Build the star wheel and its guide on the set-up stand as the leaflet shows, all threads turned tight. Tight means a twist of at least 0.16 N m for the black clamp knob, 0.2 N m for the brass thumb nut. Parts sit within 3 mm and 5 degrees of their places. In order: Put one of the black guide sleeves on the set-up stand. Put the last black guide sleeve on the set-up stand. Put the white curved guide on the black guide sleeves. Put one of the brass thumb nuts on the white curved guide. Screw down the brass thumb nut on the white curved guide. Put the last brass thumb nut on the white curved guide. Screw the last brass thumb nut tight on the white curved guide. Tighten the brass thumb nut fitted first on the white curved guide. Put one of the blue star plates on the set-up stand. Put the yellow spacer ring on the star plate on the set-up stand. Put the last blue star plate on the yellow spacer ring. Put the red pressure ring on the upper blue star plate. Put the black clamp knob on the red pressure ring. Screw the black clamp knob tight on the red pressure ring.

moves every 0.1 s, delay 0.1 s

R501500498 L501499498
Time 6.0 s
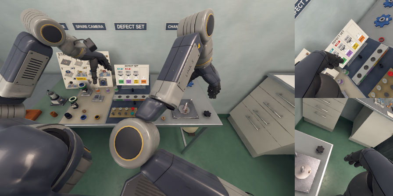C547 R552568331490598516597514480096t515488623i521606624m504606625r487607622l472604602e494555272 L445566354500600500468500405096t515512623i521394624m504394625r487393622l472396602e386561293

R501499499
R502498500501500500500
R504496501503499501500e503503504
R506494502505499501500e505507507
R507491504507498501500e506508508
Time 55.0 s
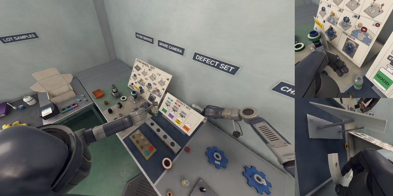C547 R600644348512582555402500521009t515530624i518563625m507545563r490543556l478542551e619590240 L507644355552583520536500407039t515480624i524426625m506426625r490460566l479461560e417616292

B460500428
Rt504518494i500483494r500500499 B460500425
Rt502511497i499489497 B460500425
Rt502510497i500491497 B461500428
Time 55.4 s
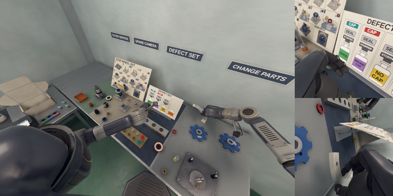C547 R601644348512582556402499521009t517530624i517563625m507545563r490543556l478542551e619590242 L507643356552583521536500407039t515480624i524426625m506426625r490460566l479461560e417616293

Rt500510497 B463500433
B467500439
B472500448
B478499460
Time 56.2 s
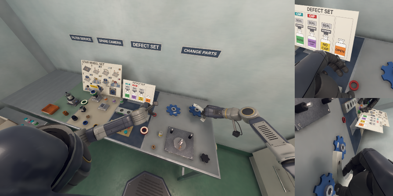C547 R601644349511582556402499521009t517530624i515564625m507545563r490543556l478542551e619590243 L507644356552583521536500407039t515480624i524426625m506426625r490460566l479461560e417616295

hold
hold
hold
hold
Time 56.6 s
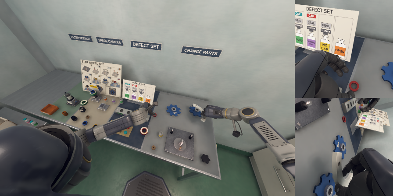C547 R601644348512582555402499521010t516529624i515564625m507545563r490543556l478542551e619590241 L507644356552583520536500407039t515480624i524426625m506426625r490460566l479461560e417616293

hold
hold
hold
hold
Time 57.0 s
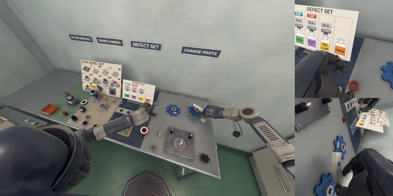C547 R601644348512582556402499521010t516529624i515563625m507545563r490543556l478542551e619590242 L507644356552583521536500407039t515480624i524426625m506426625r490460566l479461560e417616293

R497490497500498500500
R494482494500495500500
R485485488500485500500
R475493481500475500500e500496508
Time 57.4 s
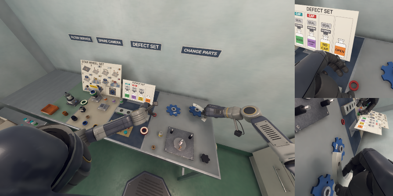C547 R599641347510582556402500518010t516529624i515563625m507545563r490543556l478542551e620588241 L507644356552583521536500407039t515480624i524426625m506426625r490460566l479461560e417616293

R469499478500469500500t500513497i502487497
R468502477500467500500t500515496i502485496
R468504477500467500500t500517495i503483495
R467503477500467500500t501519494i503480493e495495522
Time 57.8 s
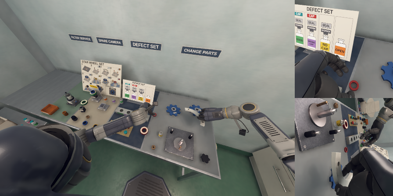C547 R587640339486582555403500475009t515530624i515564626m507545563r490543556l478542551e619588245 L507644356552583521536500407039t515480624i524426625m506426625r490460566l479461560e417616293

R467503477500467500500t502521493i504478492
R468504478500467499500t502522492i504477491
R471511481499471500500
R477518484499477500500e488502523
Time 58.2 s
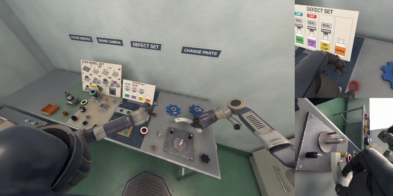C547 R572641329461582542427501432009t515530624i515563626m507545563r490543556l478542551e616587254 L507644356552583521536500407039t515480624i524426625m506426625r490460566l479461560e417616293

R486520490500486500500t502518494i503481493
R495516496t501511497i502487496
R499509498t501509498i502490497
hold
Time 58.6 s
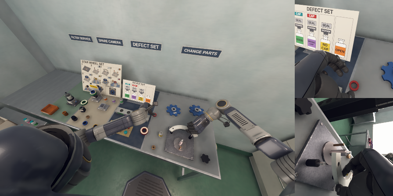C547 R565649324453582532444500417009t515530624i515563626m507545563r490543556l478542551e613589259 L507644356552583520536500407039t515480624i524426625m506426625r490460566l479461560e418616293

hold
hold
hold
R501500499499498501500
